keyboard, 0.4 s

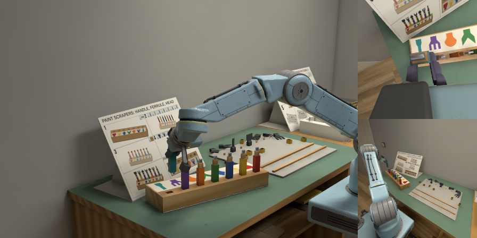R -29 490 1425, -35 71 61, 86 -1 51, 21. Base. Camera 1526, 0 26 97, 100 0 0

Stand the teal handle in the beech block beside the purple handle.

> a9 f48 s9 j1 x21
